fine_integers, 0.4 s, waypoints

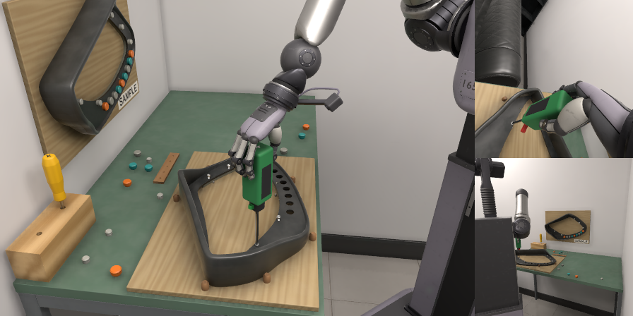R 546 -121 206, 3 1 -100, 99 13 3, 37, tips 9 16 104, 19 64 105, 4 66 105, -10 67 102. Base. Camera 904 401 583, -45 -75 -49, -85 52 -1
54638,-12104,20575,20653,23444,469,3671,909,1556,10401,1854,6355,10523,403,6618,10525,-1036,6748,10248,0,0,0

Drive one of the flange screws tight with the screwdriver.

54562,-12246,21065,17259,26029,503,2159,1845,3598,9992,1754,5183,10323,299,5811,10370,-1041,6526,10175,19,7,-1
